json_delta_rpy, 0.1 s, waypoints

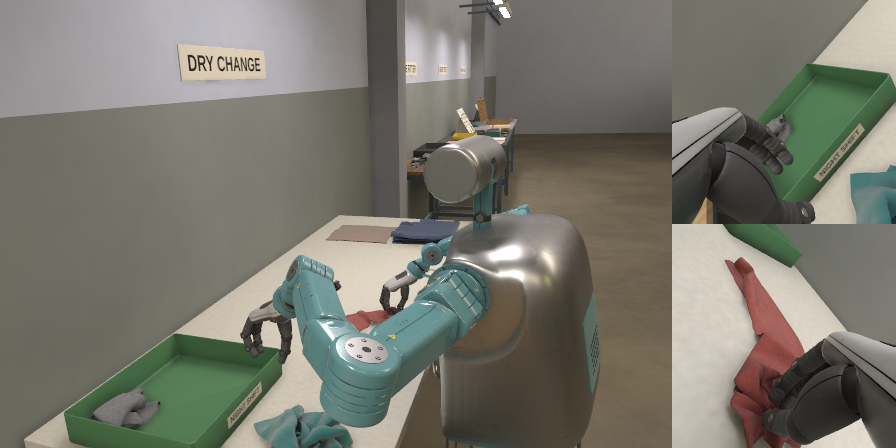R 467 -345 819, 12 8 -99, 80 59 14, 7, tips 15 34 124, 21 57 126, 4 56 126. L 417 337 1021, 8 -1 -100, -100 0 -8, 43, tips 15 -18 124, 21 -75 125, 4 -76 126. Base. Camera -203 1063 1539, 51 -82 -26, -86 -51 -5

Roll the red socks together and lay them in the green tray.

{"right": {"position": {"x": -1.0, "y": -0.7, "z": -4.2}, "rotation": {"roll": -0.3, "pitch": 0.5, "yaw": 0.0}, "grip": 0.00, "thumb": {"thumb_x": 0.0, "thumb_y": 5.0, "thumb_z": 0.1}, "index": {"index_x": 0.0, "index_y": -6.0, "index_z": 0.0}, "middle": {"middle_x": 0.0, "middle_y": -6.5, "middle_z": -1.0}}, "left": {"position": {"x": 1.1, "y": 0.2, "z": -0.1}, "rotation": {"roll": 0.1, "pitch": -0.3, "yaw": 0.0}, "thumb": {"thumb_x": 0.0, "thumb_y": -0.1, "thumb_z": 0.0}, "middle": {"middle_x": -0.3, "middle_y": 0.8, "middle_z": -0.5}}, "base": {"forward": -0.1, "left": 0.3, "turn_left": 0.0}}
